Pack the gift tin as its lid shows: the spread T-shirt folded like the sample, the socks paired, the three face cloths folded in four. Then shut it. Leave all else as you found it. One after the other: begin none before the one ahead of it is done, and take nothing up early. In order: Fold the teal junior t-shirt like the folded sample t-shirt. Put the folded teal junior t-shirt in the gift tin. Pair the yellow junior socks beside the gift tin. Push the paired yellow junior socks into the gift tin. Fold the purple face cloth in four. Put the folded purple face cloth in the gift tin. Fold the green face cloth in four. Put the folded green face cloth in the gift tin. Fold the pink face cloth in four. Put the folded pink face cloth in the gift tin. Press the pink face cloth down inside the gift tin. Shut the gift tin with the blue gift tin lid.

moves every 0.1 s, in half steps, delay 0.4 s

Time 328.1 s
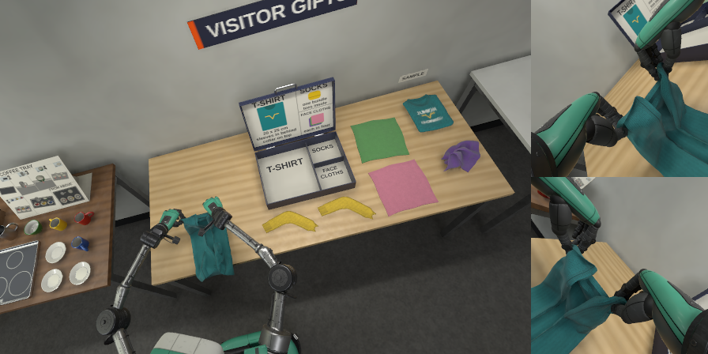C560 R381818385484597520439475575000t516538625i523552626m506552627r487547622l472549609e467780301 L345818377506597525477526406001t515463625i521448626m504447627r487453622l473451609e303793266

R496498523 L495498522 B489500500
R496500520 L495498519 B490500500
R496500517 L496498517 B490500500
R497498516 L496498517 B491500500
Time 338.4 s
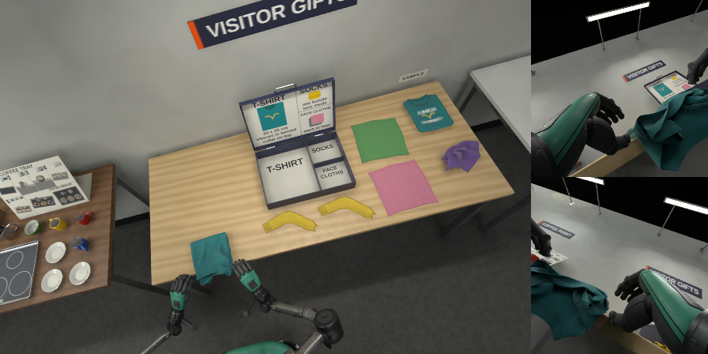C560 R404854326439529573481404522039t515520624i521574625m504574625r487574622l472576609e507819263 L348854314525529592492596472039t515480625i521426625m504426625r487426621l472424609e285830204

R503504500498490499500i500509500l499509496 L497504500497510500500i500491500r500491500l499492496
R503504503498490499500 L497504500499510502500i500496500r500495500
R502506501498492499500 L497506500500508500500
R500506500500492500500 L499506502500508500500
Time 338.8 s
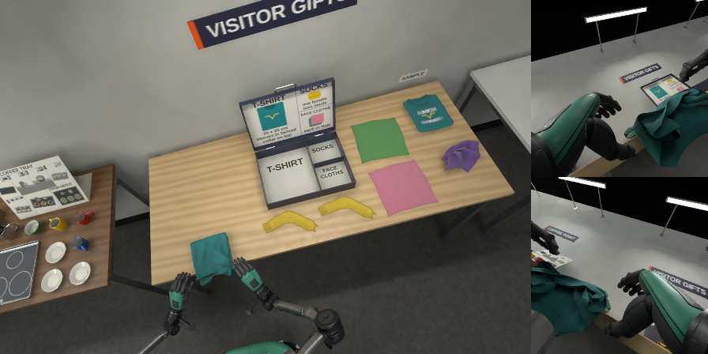C560 R405855326434530569479405521082t515498625i521595626m504595626r488594622l473594608e508818263 L348855313530530591491595472082t515502625i521405626m504405625r487405622l473406607e284829204

R502504501500490500500 L500506500500510500500
R502504501500490500500 L500506500500510500500
R500506500500490500500 L502506501500510500500
R497508500500490500500 L503506503500510500500
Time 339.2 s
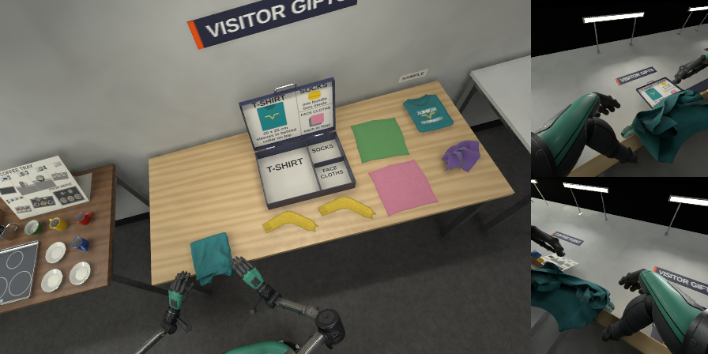C560 R405857326430531565477405521090t515494625i521600626m504599625r488600622l472597606e508818263 L348857313536531588488595472090t515506625i521401626m504401625r487401622l473404607e283827205

R496508502500492500500 L503508503500508500500
R494508501500492500500 L503508503500508500500e500492516
R493508499500490500500 L506508502500510500500e498488522
R494508501500492500500e490496512 L507506504500510500500e497480531
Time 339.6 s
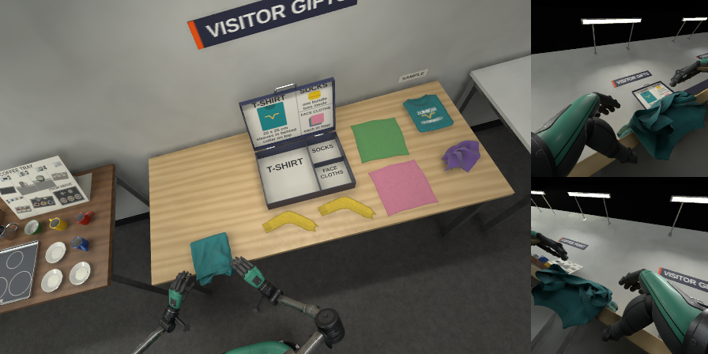C560 R405858326426531559476405519090t515494625i521600626m504599625r488600622l472597606e508817264 L348858313542531585486595473090t515506625i521401626m504401625r487401622l473404607e283827206

R494508501500494500500 L506510502e496472536
R494504501500494500500 L503504503500504500500e497470534
R497504500 L502504501499504502500e499478526
Le498486514
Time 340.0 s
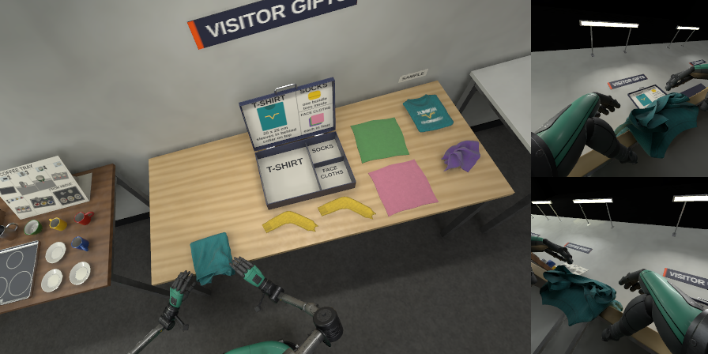C560 R403860326422531555474405517090t515494625i521600626m504599625r488600622l472597606e506817266 L349860314548531582485595474090t515506625i521401626m504401625r487401622l473404607e283825211

R500500500
hold
hold
R499500502 L500500503
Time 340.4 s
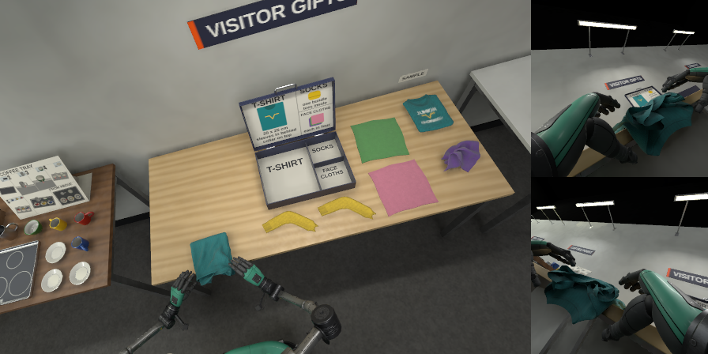C560 R403861326421531553474405517090t515494625i521600626m504599625r488600622l472597606e505817267 L350861314550531581484595474090t515506625i521401626m504401625r487401622l472404606e283820216

R496500505 L501500508
R492500509 L503500513e506494518
R490498512 L504498517e506490524
R487498513 L505498519e508492525
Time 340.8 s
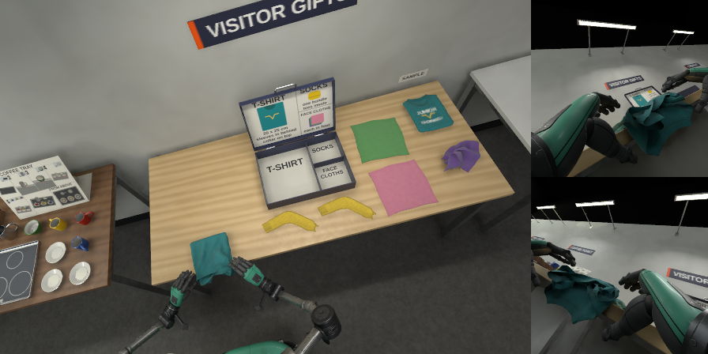C560 R402861326421531553474405517090t515494625i521600626m504599625r488600622l472597606e505817267 L350861315549531581484595474090t515506625i521401626m504401625r487401622l472404606e283820216

R485498511 L507500519e508496522
R485498511 L507498519e507498519
R485498508 L508498515
R485498506 L510498513
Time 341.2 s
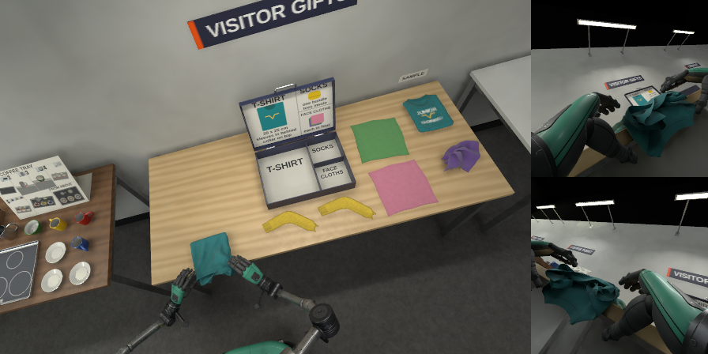C560 R400861329421531553474405517090t515494625i521600626m504599625r488600622l472597606e503818268 L351861318550531581484595474090t515506625i521401626m504401625r487401622l472404606e284819220

R483496504 L511496512
R483498502 L512498510
R482498500 L514498509
R483498499 L516498508
